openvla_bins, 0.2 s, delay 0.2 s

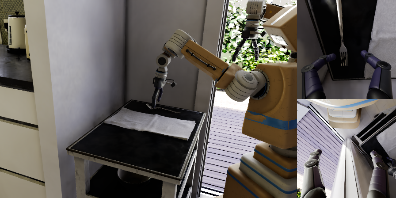R 472 -196 1176, -5 94 34, -91 10 -41, 126, tips 0 -74 146, 0 74 147. L 44 20 1305, -13 92 37, -35 30 -89, 63, tips 0 46 146, 0 -34 135. Camera 1182, 5 -94 -34

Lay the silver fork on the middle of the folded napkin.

128 128 128 128 128 128 255 128 128 128 128 128 128 129 128 128 128 128 128 67 128 121 122 128 131 128
